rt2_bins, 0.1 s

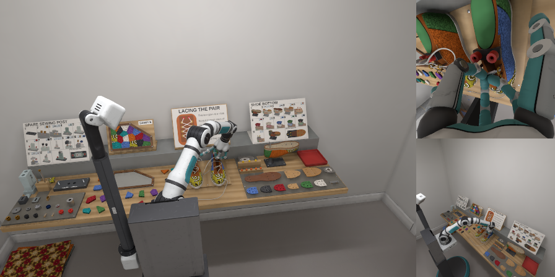R 634 -283 133, 6 37 -93, -90 -39 -21, 1, tips 0 -10 134, 101 -33 138, 7 8 134, -4 2 135, -106 -34 136. Base. Camera -838 -131 1203, 85 -6 -53, -10 -99 -5

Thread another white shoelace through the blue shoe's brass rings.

0 128 128 128 127 127 127 255 128 128 128 128 128 128 128 128 128 128 128 128 128 128 128 128 128 128
